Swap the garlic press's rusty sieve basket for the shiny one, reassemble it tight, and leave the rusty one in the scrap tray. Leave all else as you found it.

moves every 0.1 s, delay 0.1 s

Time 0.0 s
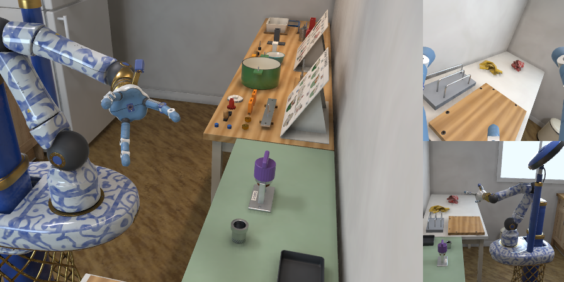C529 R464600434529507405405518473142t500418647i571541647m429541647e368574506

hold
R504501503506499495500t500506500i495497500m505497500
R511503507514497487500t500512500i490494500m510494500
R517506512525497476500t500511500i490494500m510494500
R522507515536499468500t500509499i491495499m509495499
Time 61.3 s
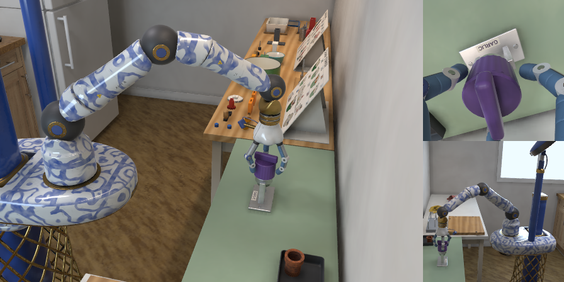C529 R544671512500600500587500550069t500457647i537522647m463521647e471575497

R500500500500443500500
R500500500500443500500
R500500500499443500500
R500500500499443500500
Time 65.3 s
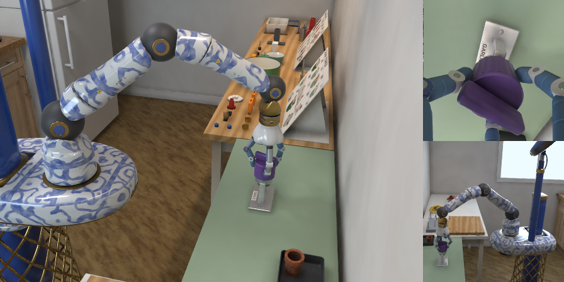C529 R543671512499600500584501445055t500465645i531519646m469516646e470575504

R502497501500557499500
R502497501500557499500i463478479m539483479
R502497501500558499500
R502497501500557499500
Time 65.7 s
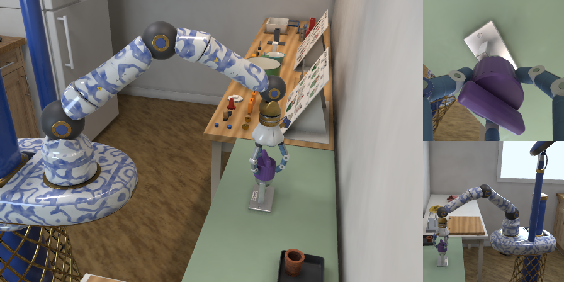C529 R544672512499600500516501401055t500465645i531519646m468516646e470576510

R502497500500557499500t500522492i470482486m531486486
R501497500500557499500t500507498i489493497m511494497
R501497500500553499500t500499500i500499500m500499500
R501497500500534499500t500498500i501500500m499500500
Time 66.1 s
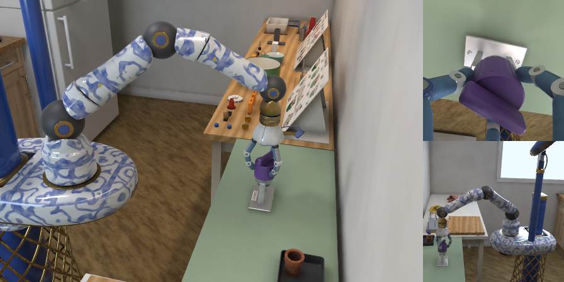C529 R544672512499600501438500421056t500466645i532520647m468517646e469577515

Rt500498500m499500500
R500499500500502500500t500497500i501501500m499499500
Rt500496500i502502499m496501499
Rt500495501i503502500m496502500
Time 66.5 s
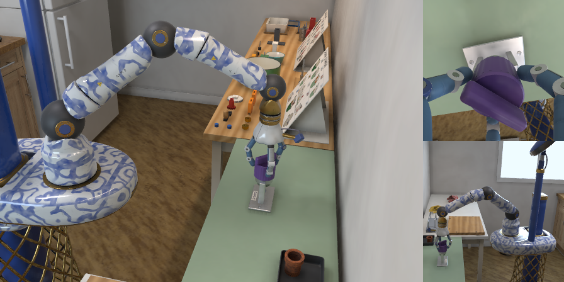C529 R544671512500600501417500443061t500463645i535520647m466519647e469577517

Rt500496501m497503500
Ri501500500m499502500
R499501500
Rt500499500
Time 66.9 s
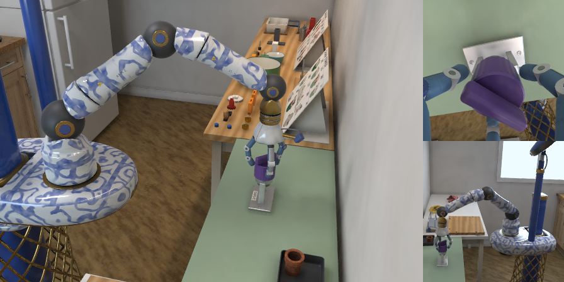C529 R544671512500600501417500443069t500458646i537522647m462521647e469577517

hold
hold
R500500499499489500500
R500500499499476500500
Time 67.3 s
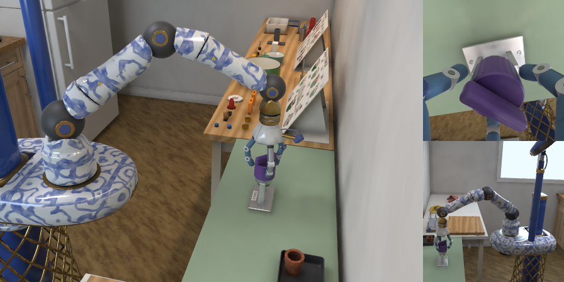C529 R544671512500600501418500442069t500457646i537522647m462521646e469577517

R500500500500461500500
R499500500500450500500
R499500499500444500500
R500499499499442500500
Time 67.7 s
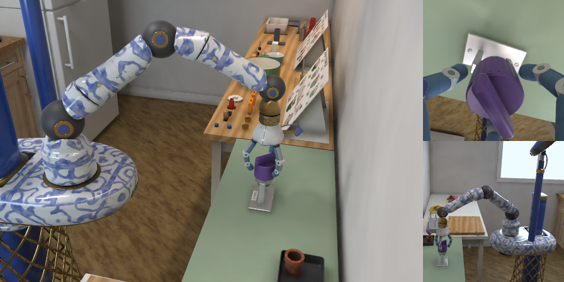C529 R544671512500600500466500406069t500457646i537522647m462521646e469576514

R501499500499443500500
R500499500499443501500
R500500500500442501500
R500500499500442501500
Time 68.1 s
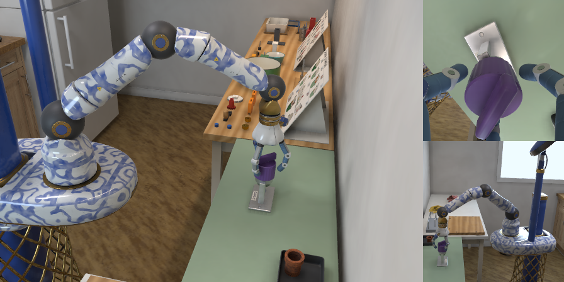C529 R544671512500600500547500412069t500457646i537522647m462521646e470575508

R500500499500443500500
R500500500500443500500
R500500500499443500500
R500500500499443500500
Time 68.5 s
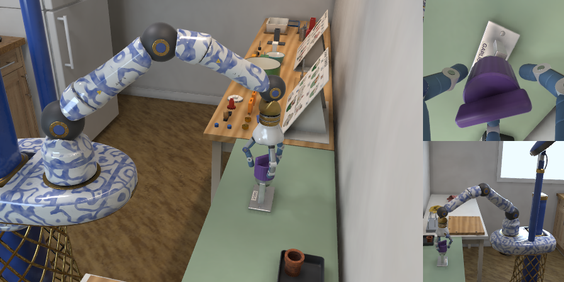C529 R544671512500600500597500475069t500457646i537522647m462521646e470575502

R500500500499443501500
R500500500500443501500
R500500500500442501500e502503482
R499500500500442500500
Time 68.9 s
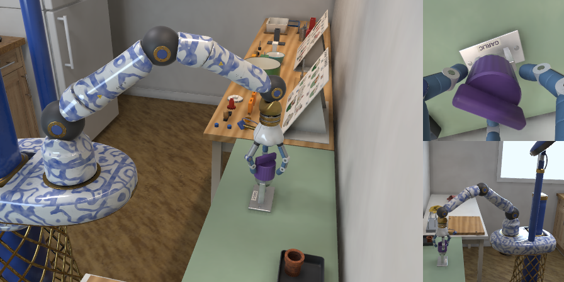C529 R544671512500600500584500555069t500457646i537522647m462521646e471575497

R500500499499443500500
R500500500499443500500
R500500500499442500500
R499500500500443500500
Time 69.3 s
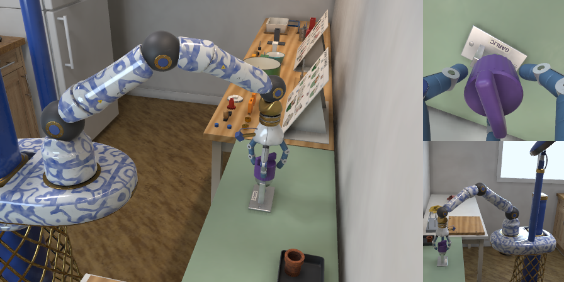C529 R544671512500600500516500599069t500457646i537522647m462521646e472577490

R500500500500443501500
R500500500499443501500
R500500500499442500500
R499500499500445500500
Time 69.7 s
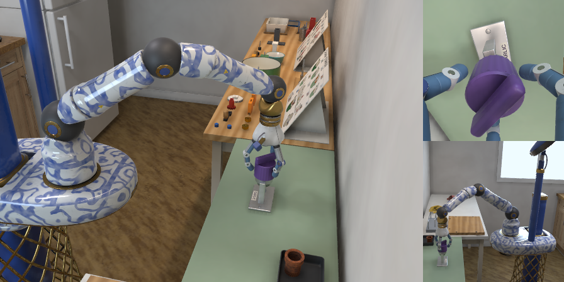C529 R544671512500600500437500578069t500457646i537522647m462521646e473579485

R500500499500458500500
R500500500500472500500t500502500i498498500m502499500
R500499501500484500500t500508500i493495500m507496500
R499500500500491500500t500511500i490494500m510494500
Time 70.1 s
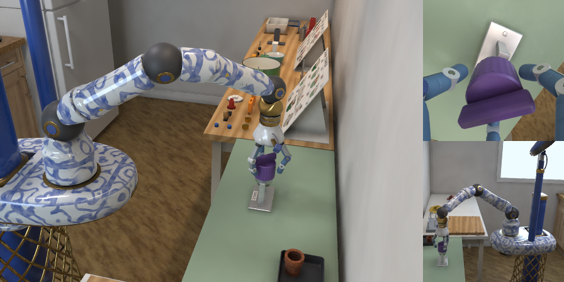C529 R544671512500600500406500534067t500458646i536521647m463521646e474581481

R500500500t500503499i495497499m505498499
Rt500512496i483490494m516491495
Rt500524491i469481485m530484486
Rt500531487i462477478m538479479
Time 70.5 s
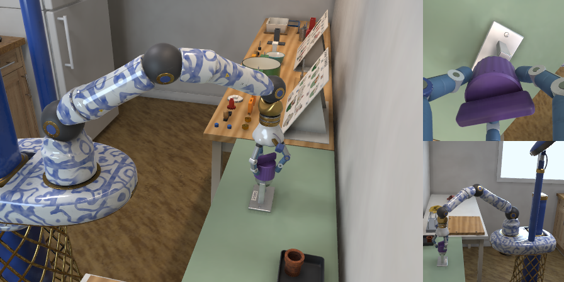C529 R544671512500600500404500529057t500464646i532519646m468518646e474581481

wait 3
R501498500i463477478
hold
hold
R500498500500523499500
R501499500500545499500
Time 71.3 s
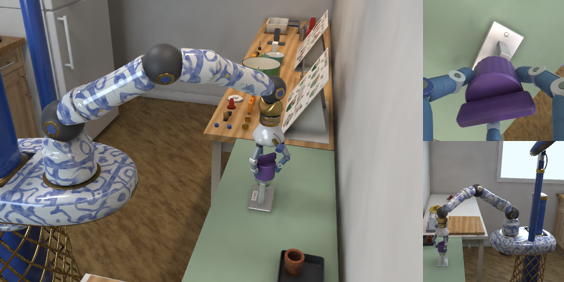C529 R544671512500600500405500531055t500465645i532519646m469518646e474581481

R501499500501556500500
R501498500501557500500
R500498501500557499500
R500498501500556499500
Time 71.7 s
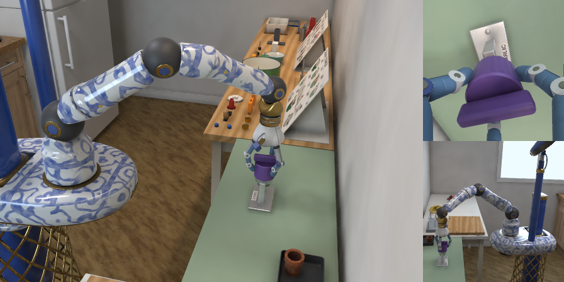C529 R544672512500600500456500590055t500465645i532518646m470519646e473579485

R501498501501556499500
R501498501501557499500i461479478m534478480
R501498501501558499500
R501498501501557499500
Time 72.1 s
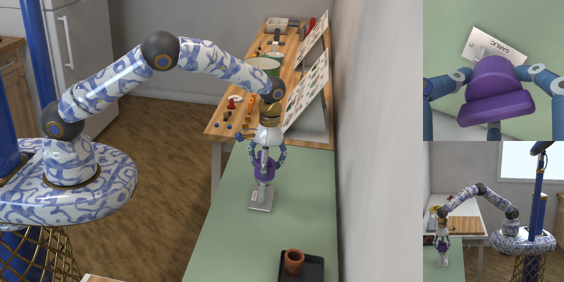C529 R544672512500600500536500593055t500464646i532517646m470518646e472577491

R501498501501557499500
R501498501500557499500
R502498502500557499500
R502498502501557499500
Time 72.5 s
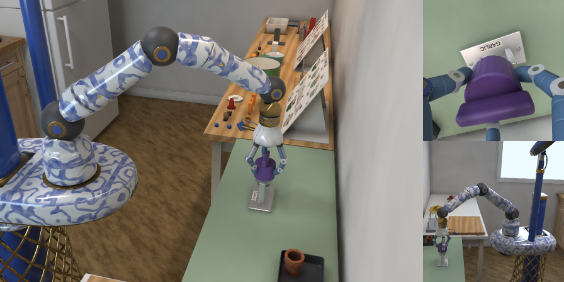C529 R544672512499600500593501537055t500464646i532518646m469517646e472576497

R502498501501556499500
R502498501500557499500
R502498501500557499500
R501498501500556499500t500530488i464479479m536481480
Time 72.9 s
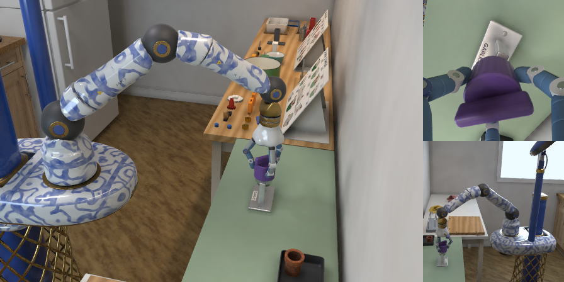C529 R544672512499600500591501458055t500464646i530518646m468516646e471576502

R501498501500557499500
R501498501500557499500e498499510
R501498501500557498500
R501498501500556499500
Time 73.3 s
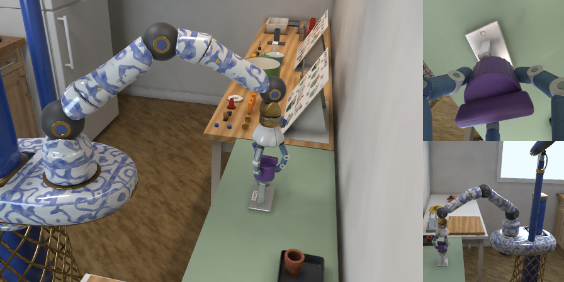C529 R544672512499600500532501405055t500464646i530518646m468517646e471576507

R501497501500550499500
R502497501500542499500
R501497501500533499500i464477478m537479479
R501497501500526499500
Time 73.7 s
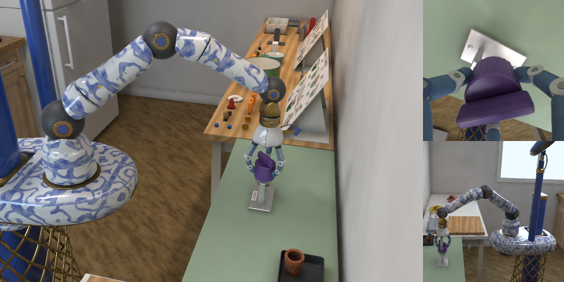C529 R544672512499600500465500406055t500465645i531517646m469518646e470576512

R502497501500520499500
R502497501500516499500
R502497501500513499500i462480478m534476479
R502497500500511499500
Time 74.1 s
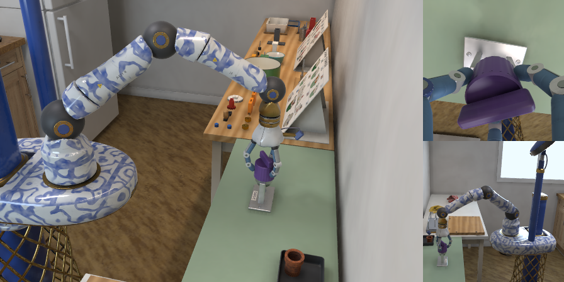C529 R544672512500600501442500419055t500465645i533516646m470520646e470577514

R502497500500509500500
R502497501500508500500
R501497501500508499500i461481478m533474479
R501497500500507499500
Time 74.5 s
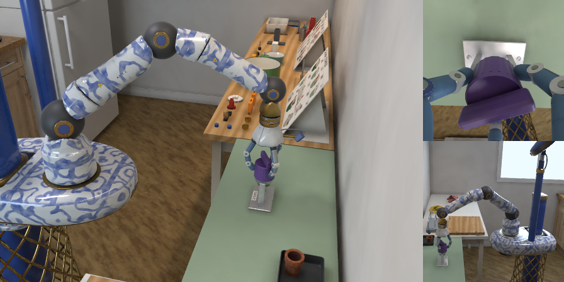C529 R544672512499600501432500426055t500466645i533515646m471521646e470577515

R502497500500506499500i459484477m532471479
R502497500500505500500
R501497501500504500500i458486478m531469479
R501497501499504499500
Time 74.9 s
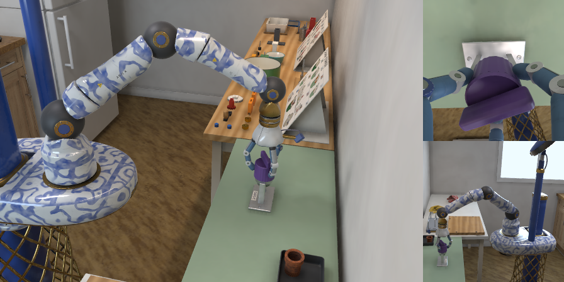C529 R544672512499600501428500430055t500466645i533514646m472522646e470577515

R501497501499504499500i458487477m530468478
R500500500500500500500i457488477m529467478
hold
Ri457489477m529466478
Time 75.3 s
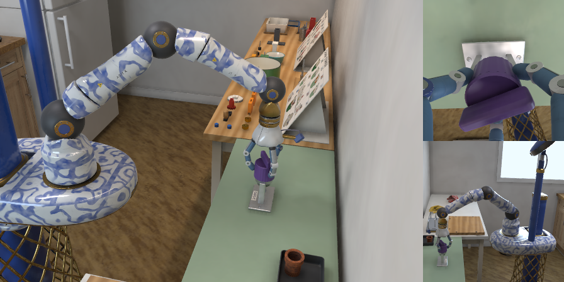C529 R544673512500600501429500430055t500465645i533514646m471522646e470577516

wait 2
Rt500527489i458488478m529467479
R500499501500501500500t500513496i480492493m517483493
R500499501500499500500t500499500i500500501m500500501
Ri501501500m499500500
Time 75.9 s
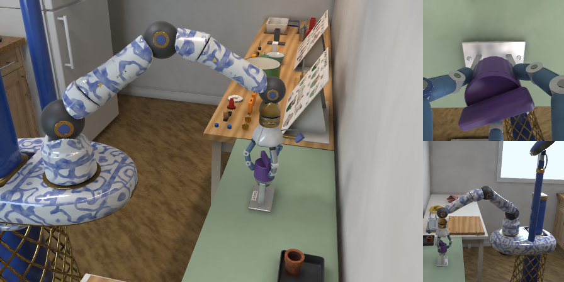C529 R544673512500600501430500429056t500465645i534514646m471522646e470577515

Rt500499500i501501500m499500500
Rt500499500m499500500
Rt500497500i501501500m498501500
Rt500490501i507506500m491502500
R500498500t500488501i510510500m487503500
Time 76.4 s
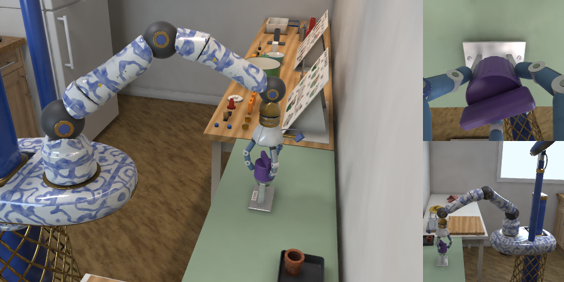C529 R544672512500600501430500429061t500462646i536516647m468524646e470577515

R499485499i507508500m490502500
R499470499500500499500t500499500i500502500m498499500
R498459500500500492500t500496500i502502500m497501500
R497454500501500485500t500491500i506504500m492503500
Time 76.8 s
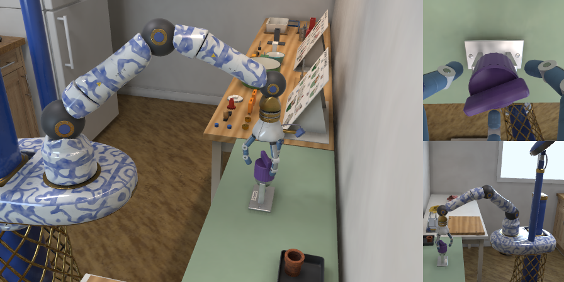C529 R544667512500600501430501429082t500451647i544524647m458525647e468574515

R491455499502500481500t500486500i511507500m487506500
R484458498502500480500t500489500m490505500
R472465497502500480500
R464471497502500480500
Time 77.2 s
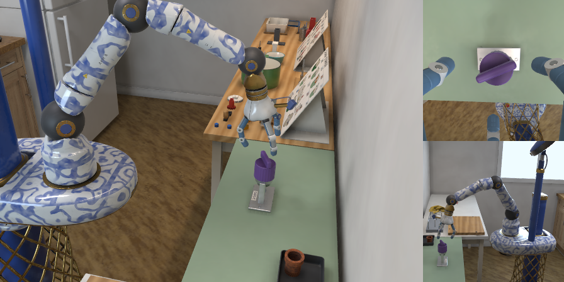C529 R541648512525597503432520429104t500439647i552530647m447530647e450558513

R463477497502500481500
R470484497502500483500i501501500
R483492498501500489500
hold
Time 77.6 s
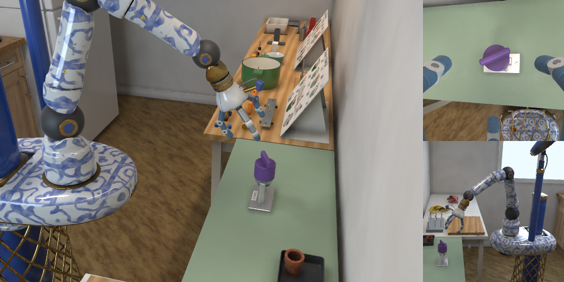C529 R528638511551586506441540430108t500437647i554531647m446531647e425545503

R500501500
hold
hold
hold
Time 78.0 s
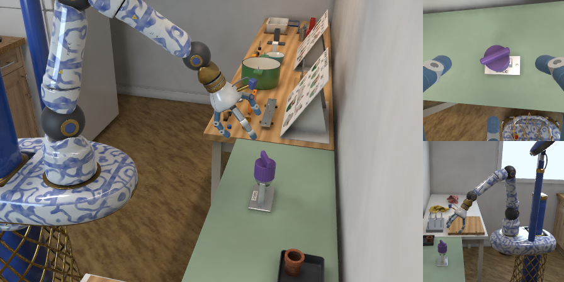C529 R526638510554584506442542430109t500437647i554531647m446531647e422544502

hold
hold
hold
hold
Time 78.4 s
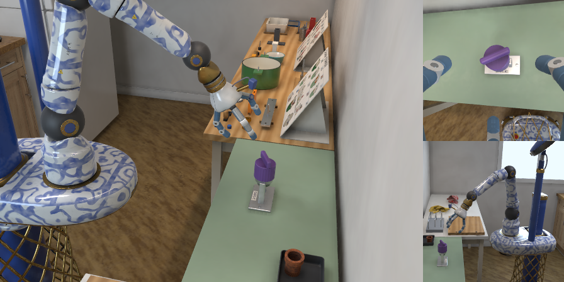C529 R526638510554584506442542430109t500437647i554531647m446531647e422544502

hold
hold
hold
hold
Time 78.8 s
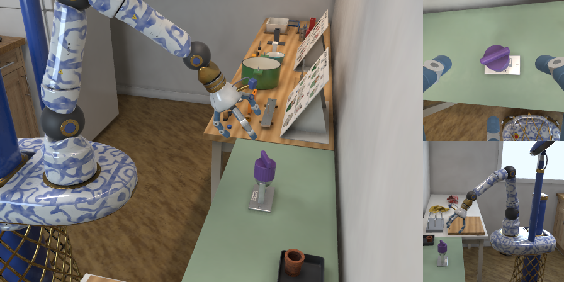C529 R526638510554584506442542430109t500437647i554531647m446531647e422544502

done
